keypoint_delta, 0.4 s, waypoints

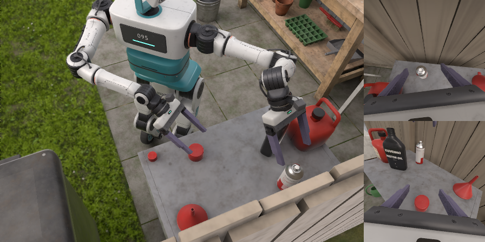R 30 997 571, 71 57 -42, -51 0 -86, 100. L 336 855 446, 35 81 -47, -80 0 -59, 110. Camera 1121, -2 83 55, 100 2 0

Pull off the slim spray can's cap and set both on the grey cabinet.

done
